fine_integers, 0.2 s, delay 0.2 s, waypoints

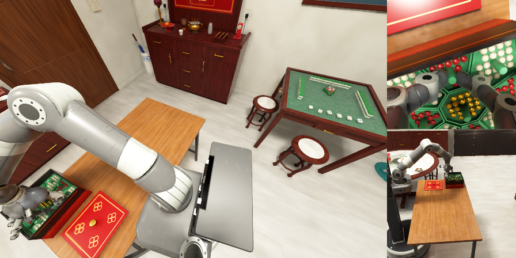R 617 181 110, 4 9 -100, 52 85 9, 7, tips 0 -16 175, 30 122 159, 0 15 177, -30 125 156. Base. Head -76 53. Camera -42 85 812, 15 -58 -80, -97 -25 0
61704,18103,10986,8460,30068,1467,707,0,-1578,17540,3035,12222,15903,0,1459,17734,-3034,12506,15647,0,0,0,-13212,9294

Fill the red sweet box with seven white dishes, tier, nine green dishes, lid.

61714,18109,10892,8457,30071,1473,1702,0,-2067,17561,3034,12448,15691,0,1888,17773,-3034,12531,15625,-10,-9,11,-13207,9293
